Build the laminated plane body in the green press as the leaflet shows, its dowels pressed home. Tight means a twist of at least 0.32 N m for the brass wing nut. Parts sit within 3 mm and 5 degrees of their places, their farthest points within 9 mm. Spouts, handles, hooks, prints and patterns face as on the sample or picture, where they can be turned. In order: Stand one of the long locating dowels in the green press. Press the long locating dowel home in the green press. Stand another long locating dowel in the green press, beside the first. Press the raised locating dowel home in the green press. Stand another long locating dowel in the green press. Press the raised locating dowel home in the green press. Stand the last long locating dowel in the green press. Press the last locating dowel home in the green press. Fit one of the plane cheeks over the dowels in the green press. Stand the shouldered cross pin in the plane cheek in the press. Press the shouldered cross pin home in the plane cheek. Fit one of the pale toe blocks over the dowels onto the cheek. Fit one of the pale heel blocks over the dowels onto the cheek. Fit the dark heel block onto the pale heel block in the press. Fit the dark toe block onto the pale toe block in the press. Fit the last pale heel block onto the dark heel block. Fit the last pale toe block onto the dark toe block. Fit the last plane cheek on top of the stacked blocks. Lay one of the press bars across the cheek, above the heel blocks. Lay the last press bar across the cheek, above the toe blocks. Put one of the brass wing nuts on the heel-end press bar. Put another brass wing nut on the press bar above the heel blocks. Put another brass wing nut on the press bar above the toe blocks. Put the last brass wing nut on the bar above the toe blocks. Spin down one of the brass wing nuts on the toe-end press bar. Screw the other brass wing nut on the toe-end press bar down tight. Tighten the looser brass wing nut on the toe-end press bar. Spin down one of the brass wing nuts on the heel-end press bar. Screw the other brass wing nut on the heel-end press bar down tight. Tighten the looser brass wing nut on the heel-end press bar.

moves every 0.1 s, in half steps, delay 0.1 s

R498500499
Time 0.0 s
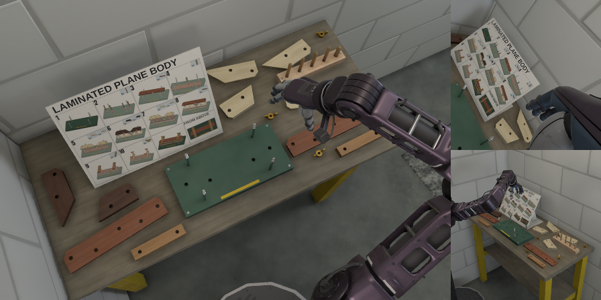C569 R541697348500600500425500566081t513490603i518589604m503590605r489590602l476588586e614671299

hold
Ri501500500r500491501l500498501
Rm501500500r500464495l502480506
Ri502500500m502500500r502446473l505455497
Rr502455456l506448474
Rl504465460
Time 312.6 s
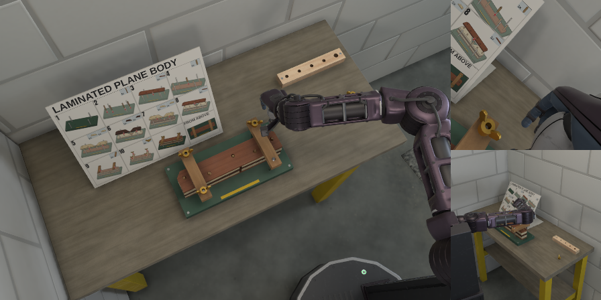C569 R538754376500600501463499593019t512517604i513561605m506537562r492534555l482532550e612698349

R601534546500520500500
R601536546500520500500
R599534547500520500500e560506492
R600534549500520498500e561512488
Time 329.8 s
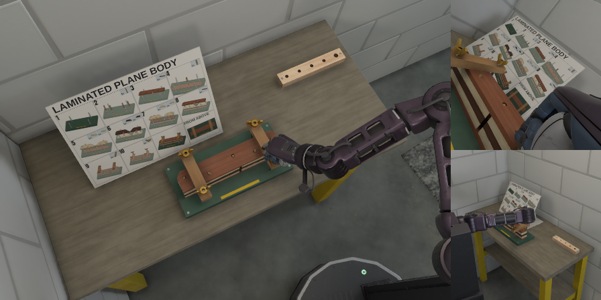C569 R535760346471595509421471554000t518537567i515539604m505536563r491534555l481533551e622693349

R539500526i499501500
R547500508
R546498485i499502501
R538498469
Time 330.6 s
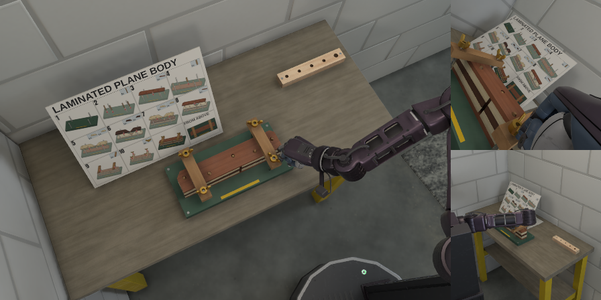C569 R545760343471595510422471555000t518537567i514542605m505536563r491534555l481533551e630691348

R466500494i500499500
hold
hold
Ri499503501
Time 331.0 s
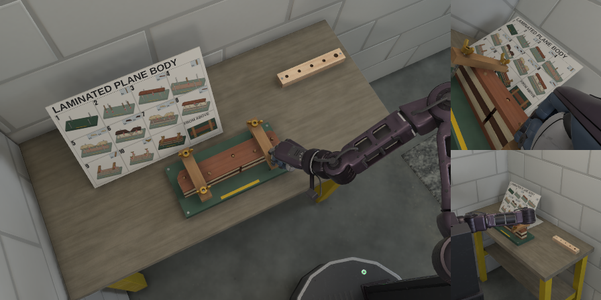C569 R539761342471595510421471555000t518537567i515538604m505536563r491534555l481533551e625692349

Ri499503501
Ri499503501
R500500498i499504501
R505500497
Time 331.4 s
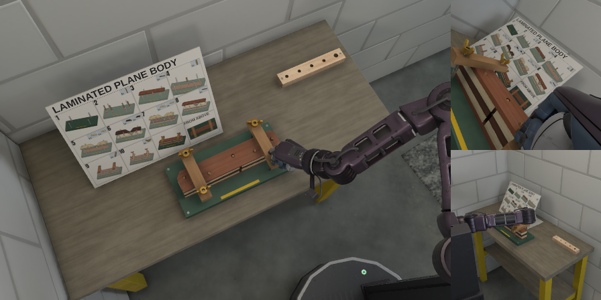C569 R539761342471595510421471554000t518537567i515538604m505536563r491534555l481533551e624692349

R511496495i499504501
R513482495
R509468502i500502501
R496470528
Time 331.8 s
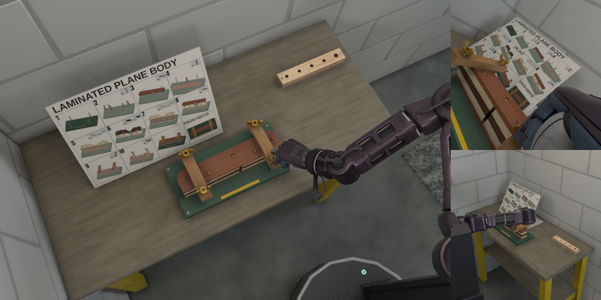C569 R541758341471595510421471554000t518537567i515540604m505536563r491534555l481533551e627692349

R483480557i500501500
R474490580
R468494590i500499500
R467498594i500499500
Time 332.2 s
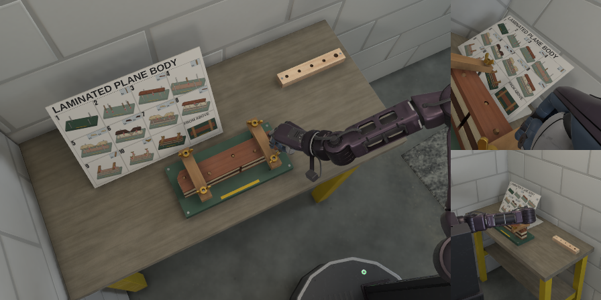C569 R538755354471595509421471554000t518537567i515540604m505536563r491534555l481533551e629689348

R468500592
R472506581i500499500
R476512563
R486520536
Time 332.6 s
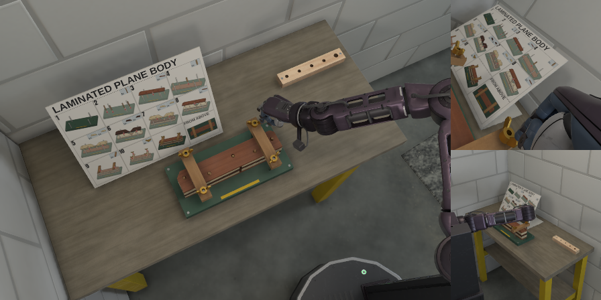C569 R532756372471595509421471554000t518537567i515540604m505536563r491534555l481533551e623688349

R498524509i500501500
R512516483
R523506466
R506500457
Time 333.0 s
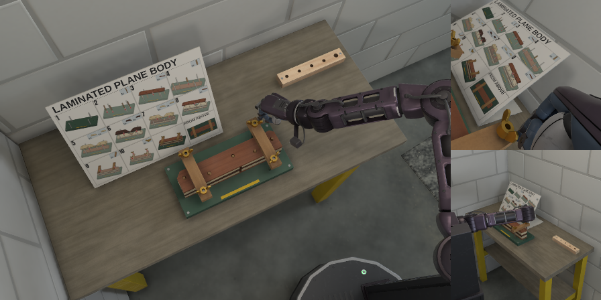C569 R532760373471595510421471555000t518537567i515539604m505536563r491534555l481533551e620691349

R482500457i500501500
R458500471
R450500487i500501500
R453500511i500501500
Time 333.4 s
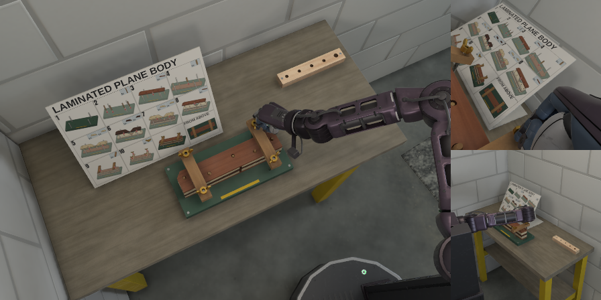C569 R528760367471595510421471555000t518537567i515538604m505536563r491534555l481533551e619692349

R464500531i499504501
R489500542i499506502
R514498544
R538498530i499506502
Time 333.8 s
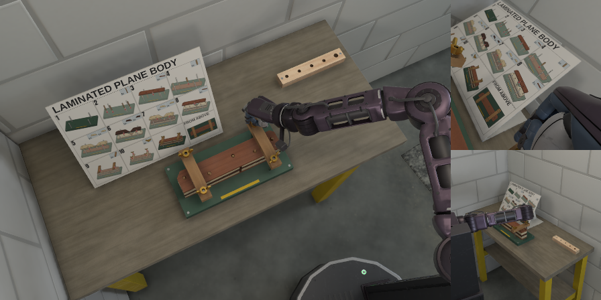C569 R523760373471595509421471554000t518537567i515538604m505536563r491534555l481533551e613693349

R548498511i499504501
R548498487
R540500470
R516500455i500499500e527512500
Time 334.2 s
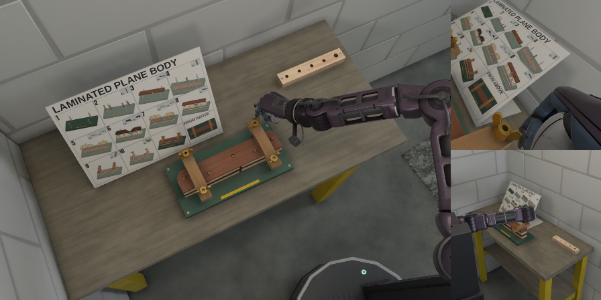C569 R532760375471595510421471554000t518537567i514545606m505536563r491534555l481533551e620691349

R491500451e504516501
R466500461i500497499e476510502
R452500478
R446500498i500497499
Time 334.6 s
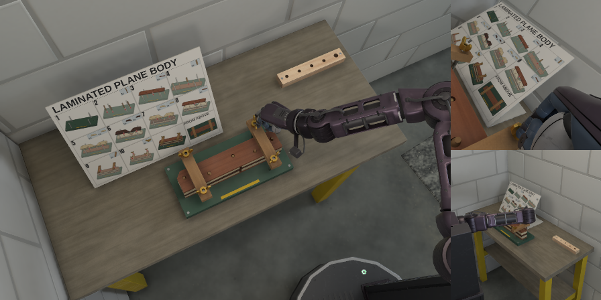C569 R530760368471595510422471555000t518537567i514542605m505536563r491534555l481533551e621693349

R453500519i500497499
R478500538
R503500547i500499500
R528500539
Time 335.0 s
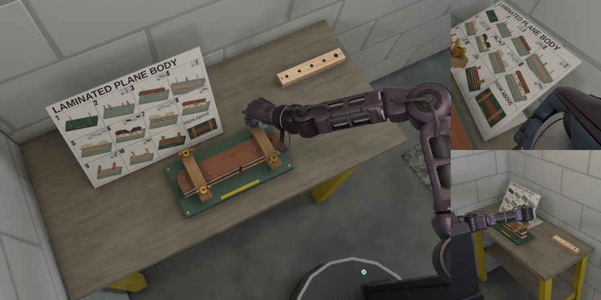C569 R523760372471595509421471554000t518537567i515536603m505536563r491534555l481533551e614694349

R544498521i499502501
R549498497i499504501
R546498479
R528500461
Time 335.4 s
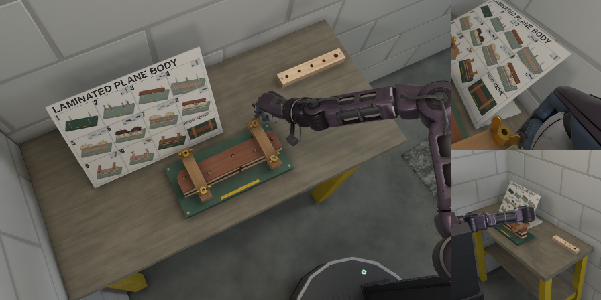C569 R531760375471595510421471554000t518537567i514540605m505536563r491534555l481533551e619692349

R505500450i499502501
R477500456
R458500471
R449500491i499502501
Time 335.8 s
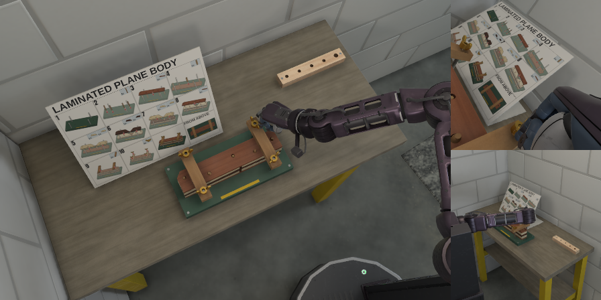C569 R531760368471595510422471555000t518537567i515540604m505536563r491534555l481533551e622693349

R449500510
R466500531
R488500544
R516498543i499504501
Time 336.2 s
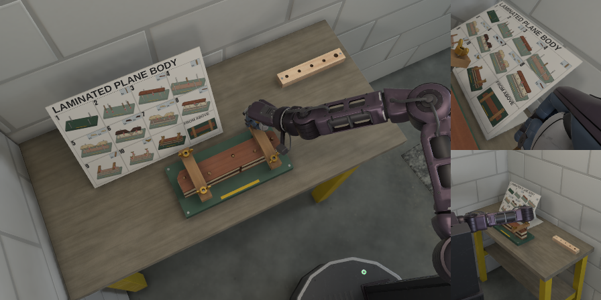C569 R523761371472595509421471554000t518537567i515539604m505536563r491534555l481533551e614694349

R538498530i499504501
R547498508
R545498490i499505501
R529500485i499503501
